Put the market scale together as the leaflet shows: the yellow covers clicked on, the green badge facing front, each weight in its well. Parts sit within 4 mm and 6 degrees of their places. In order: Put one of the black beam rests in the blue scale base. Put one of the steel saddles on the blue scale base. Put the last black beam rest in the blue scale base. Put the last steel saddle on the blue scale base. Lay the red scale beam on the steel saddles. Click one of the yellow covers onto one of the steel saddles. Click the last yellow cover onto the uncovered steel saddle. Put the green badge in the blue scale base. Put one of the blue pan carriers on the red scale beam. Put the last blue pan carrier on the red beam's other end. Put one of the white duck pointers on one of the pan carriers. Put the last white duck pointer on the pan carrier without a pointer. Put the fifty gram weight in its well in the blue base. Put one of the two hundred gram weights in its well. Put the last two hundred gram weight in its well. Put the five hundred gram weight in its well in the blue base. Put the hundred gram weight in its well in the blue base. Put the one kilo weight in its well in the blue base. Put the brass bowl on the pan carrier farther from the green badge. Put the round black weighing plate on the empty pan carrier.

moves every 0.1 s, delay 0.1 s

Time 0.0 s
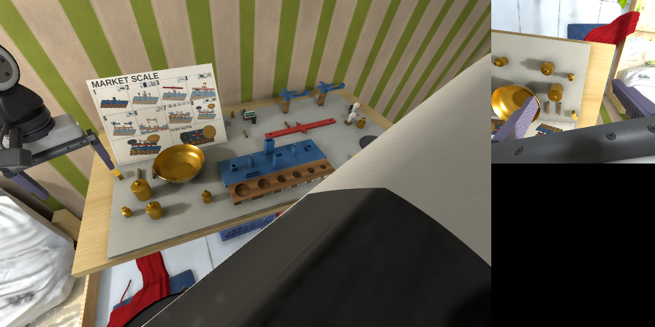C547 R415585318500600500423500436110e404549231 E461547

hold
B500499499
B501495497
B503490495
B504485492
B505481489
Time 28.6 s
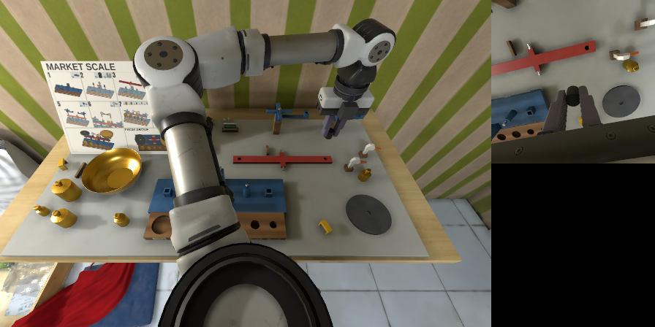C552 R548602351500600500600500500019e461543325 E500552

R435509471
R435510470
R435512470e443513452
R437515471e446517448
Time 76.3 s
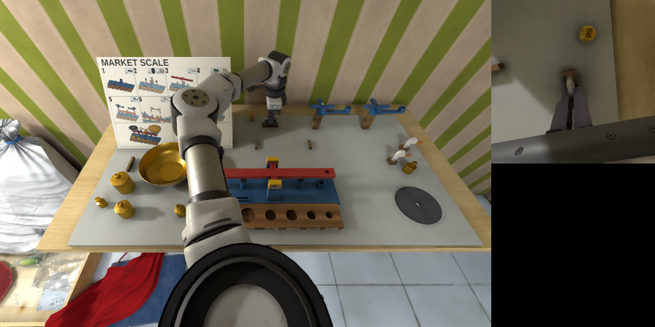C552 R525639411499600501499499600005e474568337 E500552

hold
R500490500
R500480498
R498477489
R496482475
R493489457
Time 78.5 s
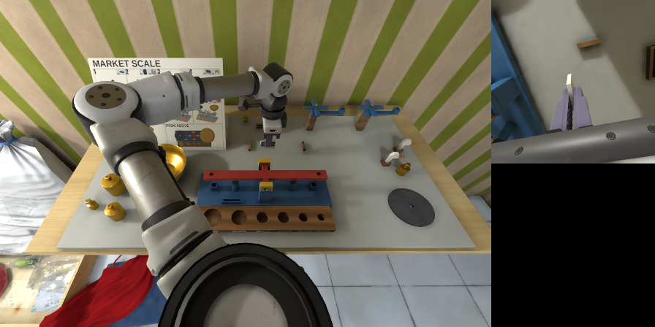C552 R519629372500600501499499600005e448555320 E500552

B510459500
B511457499
B511457499
B511457500
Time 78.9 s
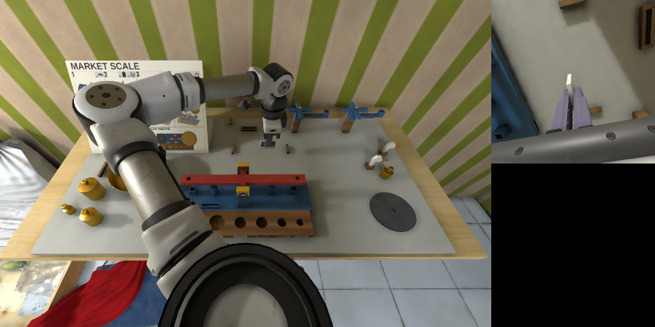C552 R519629372500600501499499600005e446555320 E500552

B510460500
B510463500
B508468500
B507473500
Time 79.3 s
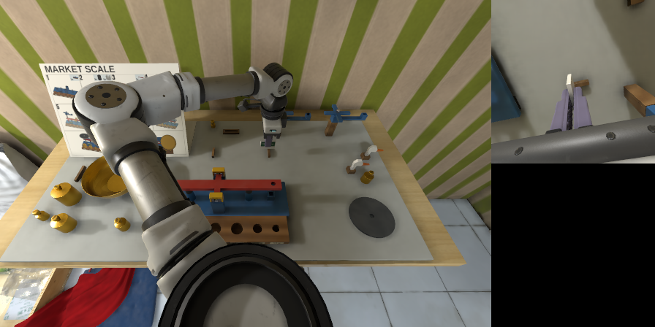C552 R519629372499600501499499600005e446555320 E500552

B505479500
B504486500
hold
hold
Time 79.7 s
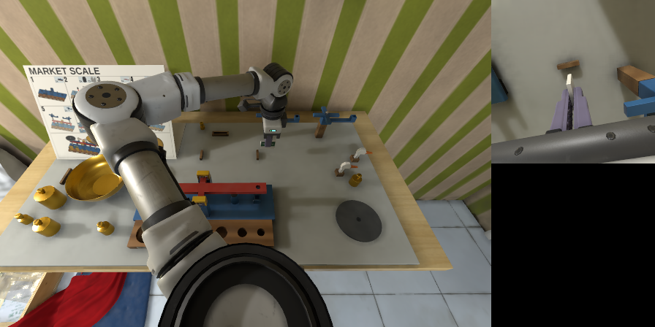C552 R519629372499600501499499600005e446555320 E500552

hold
hold
hold
R498488498
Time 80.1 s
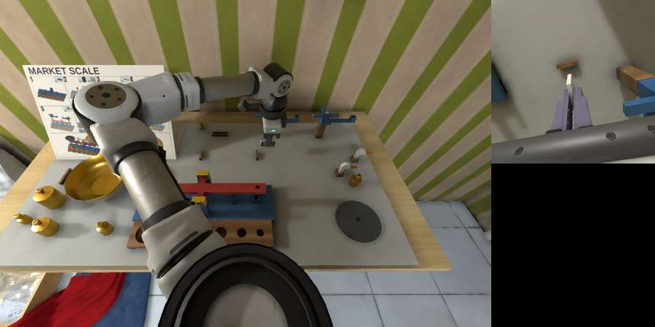C552 R519629372500600501499499600005e446555320 E500552

R494474495
R484463488
R475462479
R463466469
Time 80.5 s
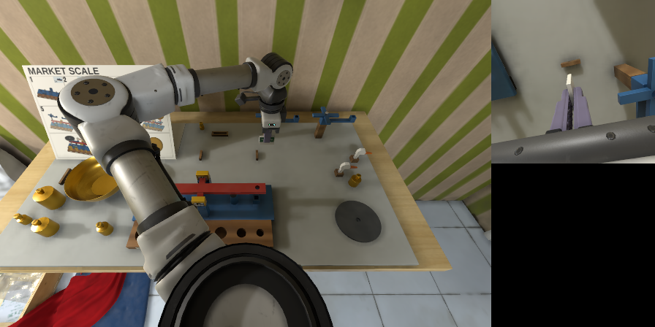C552 R515618369500600502499498600005e441548313 E500552

R455472462499500500500
R449479458
R447484456e463497440
R446489455e465503436
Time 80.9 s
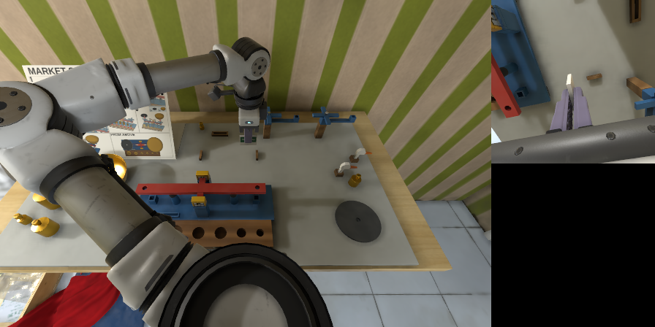C552 R497607354500600502499498600005e426543291 E500552

R445493455
R445496455498500500500
R445500454
R446505454
